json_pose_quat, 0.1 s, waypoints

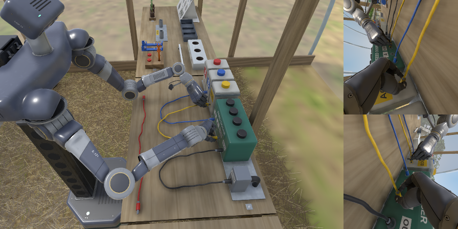R 675 -95 56, 70 1 -72, -2 100 -1, 3, tips 17 33 124, 16 59 125, 6 45 62, -11 43 56, -22 42 51. L 673 131 56, 71 0 -70, 0 100 0, 4, tips 16 -32 124, 16 -57 125, 7 -45 63, -10 -42 56, -22 -42 51. Base. Camera 448 -692 845, 4 69 -72, 100 -5 0
{"right": {"position": [0.675, -0.095, 0.056], "rotation": [0.376, -0.011, 0.927, 0.000], "gripper": 0.003, "thumb": [0.017, 0.033, 0.124], "index": [0.016, 0.059, 0.125], "middle": [0.006, 0.045, 0.062], "ring": [-0.011, 0.043, 0.056], "little": [-0.022, 0.042, 0.051]}, "left": {"position": [0.673, 0.131, 0.056], "rotation": [0.387, 0.001, 0.922, 0.001], "gripper": 0.004, "thumb": [0.016, -0.032, 0.124], "index": [0.016, -0.057, 0.125], "middle": [0.007, -0.045, 0.063], "ring": [-0.010, -0.042, 0.056], "little": [-0.022, -0.042, 0.051]}, "base": [0.000, 0.000, 0.000]}

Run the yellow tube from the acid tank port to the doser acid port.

{"right": {"position": [0.680, -0.097, 0.055], "rotation": [0.376, -0.009, 0.926, 0.000], "gripper": 0.000, "thumb": [0.020, 0.062, 0.111], "index": [0.021, 0.030, 0.110], "middle": [0.006, 0.045, 0.063], "ring": [-0.010, 0.042, 0.056], "little": [-0.021, 0.041, 0.051]}, "left": {"position": [0.676, 0.131, 0.056], "rotation": [0.387, -0.004, 0.922, 0.003], "gripper": 0.000, "thumb": [0.019, -0.063, 0.111], "index": [0.022, -0.028, 0.111], "little": [-0.022, -0.042, 0.052]}}
